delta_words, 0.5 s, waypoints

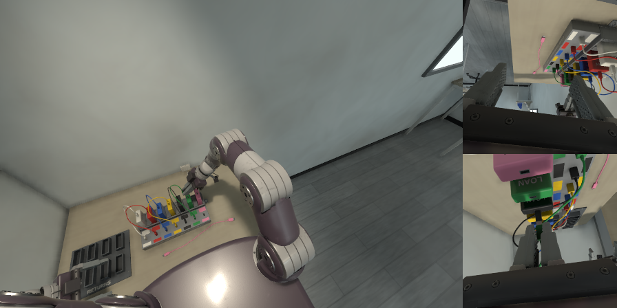R -220 741 409, -64 71 -29, 41 0 -91, 11. L -433 721 67, 55 73 40, -47 -13 88, 94. Base. Camera 912, 0 75 66, 100 0 0

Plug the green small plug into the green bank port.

R right 10 down 23 away 7 tipaway 0 close 11 L right 0 tipaway 0 B500500500
